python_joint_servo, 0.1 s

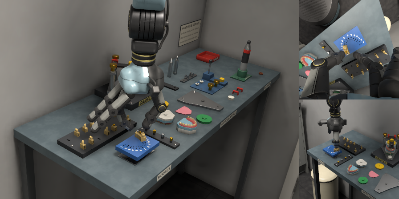R joints -44 71 -10 107 77 9 -106, 507 315 88, 0 -1 -100, 34 94 -1, 23, tips 0 -24 176, 30 124 157, 0 22 178, -30 122 160. Torso joints 859. Camera -159 841 589, 68 -57 -45, -60 -79 9
arm.servo_j([-0.767, 1.245, -0.166, 1.868, 1.337, 0.158, -1.849])
arm.gripper.move(0.023)
arm.move_thumb(0.000, -0.024, 0.176)
arm.move_index(0.030, 0.124, 0.157)
arm.move_middle(0.000, 0.022, 0.178)
arm.move_ring(-0.030, 0.122, 0.160)
torso.move(0.859)

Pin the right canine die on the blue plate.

arm.servo_j([-0.849, 1.264, -0.265, 1.823, 1.307, 0.259, -1.664])
arm.move_index(0.030, 0.125, 0.157)
arm.move_ring(-0.030, 0.126, 0.156)
